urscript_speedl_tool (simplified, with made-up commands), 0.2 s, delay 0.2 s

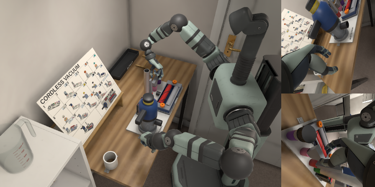R 85 973 1096, -19 90 -39, 91 1 -41, 31, tips 12 17 104, 20 61 105, 6 61 105, -8 34 55. L 36 949 596, 1 100 -1, 52 -1 -86, 42, tips 12 -12 104, 19 -66 105, 5 -66 105, -9 -34 56. Base. Camera 1092, 0 71 70, 100 0 0

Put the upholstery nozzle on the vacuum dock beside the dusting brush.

right: speedl(in_tool([0.000, 0.000, 0.000, 0.00, 0.00, 0.00]), a=5)
right: rq_move(158)
right: set_thumb([0.000, 0.000, 0.000])
right: set_index([0.000, 0.000, 0.000])
right: set_middle([0.000, 0.000, 0.000])
right: set_ring([0.000, 0.000, 0.000])
left: speedl(in_tool([0.000, 0.000, 0.000, 0.00, 0.00, 0.00]), a=5)
left: rq_move(123)
left: set_thumb([0.000, 0.000, 0.000])
left: set_index([0.000, 0.000, 0.000])
left: set_middle([0.000, 0.000, 0.000])
left: set_ring([0.000, 0.000, 0.000])
set_base([0.000, 0.000, 0.00])
